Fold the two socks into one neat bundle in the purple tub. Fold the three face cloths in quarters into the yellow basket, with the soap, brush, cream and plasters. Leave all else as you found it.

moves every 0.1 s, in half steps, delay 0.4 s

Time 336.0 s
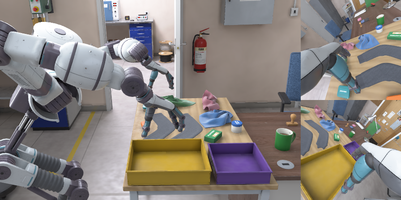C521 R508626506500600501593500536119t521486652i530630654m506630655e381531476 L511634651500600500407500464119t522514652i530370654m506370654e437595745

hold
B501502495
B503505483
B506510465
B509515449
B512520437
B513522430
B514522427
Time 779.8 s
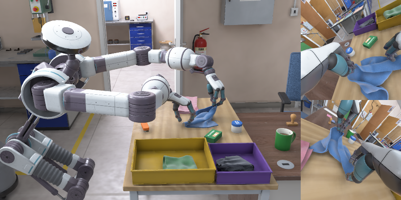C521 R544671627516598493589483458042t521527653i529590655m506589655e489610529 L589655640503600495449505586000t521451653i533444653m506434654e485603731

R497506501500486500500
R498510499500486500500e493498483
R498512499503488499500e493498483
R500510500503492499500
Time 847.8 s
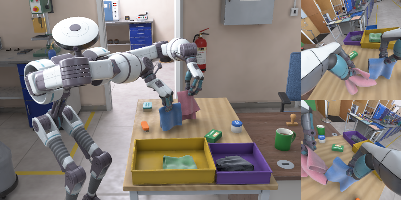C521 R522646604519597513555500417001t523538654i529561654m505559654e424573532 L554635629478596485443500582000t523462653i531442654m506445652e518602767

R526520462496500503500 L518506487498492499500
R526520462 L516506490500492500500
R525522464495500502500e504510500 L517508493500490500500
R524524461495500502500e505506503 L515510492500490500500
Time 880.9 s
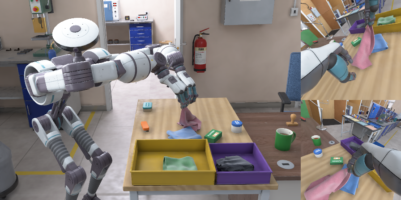C521 R539636595527595515548500412000t520549653i531564655m506564654e427577532 L546653648493599490429502570040t521472653i530412655m506411654e505610784

L481524468501476498500e536490460
L481524466501474498500e541488451
L485528468501474498500e541492447
L487528469501474498500
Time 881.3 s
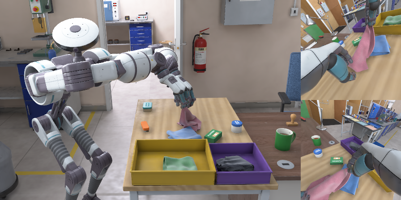C521 R539636595527595515548500412000t520549653i531564655m506564654e427576532 L541658641495599488418503557040t521472653i530412655m506411654e511609778

L489532472501474498500
R500498500 L494534477502478496500
L500536482504486497500
L506534488504492500500
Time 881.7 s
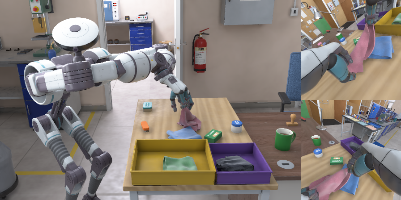C521 R539636595527595515548500412000t520549653i531564655m506564654e427577532 L538663635498599488409503542040t521472653i530412655m506411654e518608768

L508530493
L506522496503498499500
L503512499
hold
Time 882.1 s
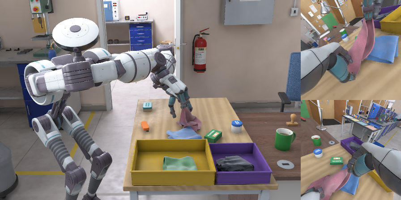C521 R539636595527595515548500412000t520549653i531564655m506564654e427576532 L537670630501599489404504529040t521472653i530412655m506411654e524608759

hold
hold
L500502500
L500506500
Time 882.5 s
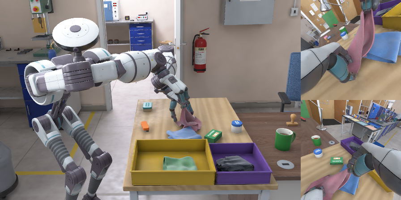C521 R539636595527595515548500412000t520549653i531564655m506564654e427576532 L538674630501600491404504528040t521472653i530412655m506411654e525609757

L500508500
L502508501
L502506501
L500506500
Lm500501500
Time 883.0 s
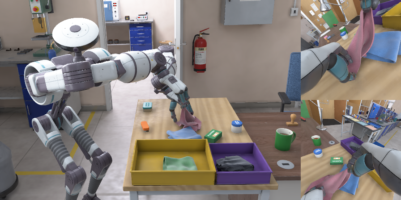C521 R539636595527595515548500412000t520549653i531564655m506564654e427576532 L538675630501600491404504528040t521472653i530412655m506411654e525609757

L500504500
hold
hold
Li501499500
